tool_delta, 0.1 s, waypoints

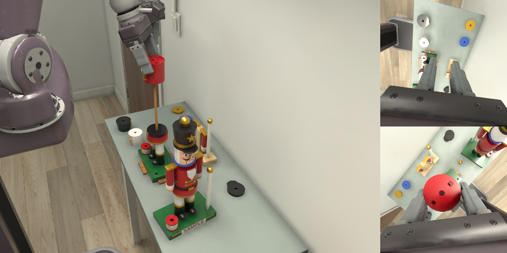R -101 404 847, 36 93 -8, -23 0 -97, 64. L -127 421 1053, 0 100 1, 90 -1 44, 29. Base. Camera 780, 1 59 81, 100 -1 0

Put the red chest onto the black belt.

R493500517499501502493 L499499500 B500500500
